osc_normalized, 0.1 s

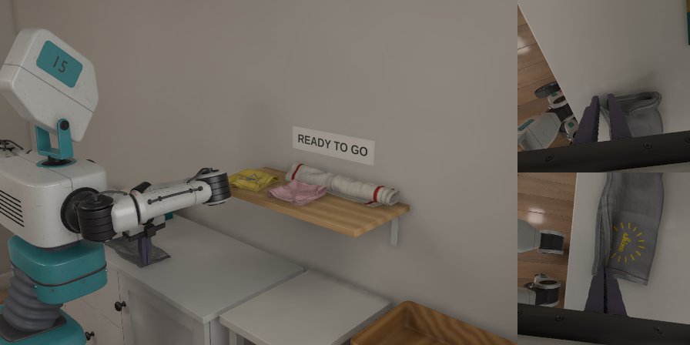R 346 44 62, 11 24 -96, 99 -5 10, 2. L 346 292 66, 12 -12 -98, 97 -18 14, 16. Base. Camera -529 -1360 839, 68 68 -29, 71 -71 -1

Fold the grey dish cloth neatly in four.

[0.000, 0.000, 0.000, 0.000, 0.000, 0.000, 0.95, 0.004, 0.013, 0.047, 0.000, 0.000, 0.000, 0.75, 0.000, 0.000, 0.000]
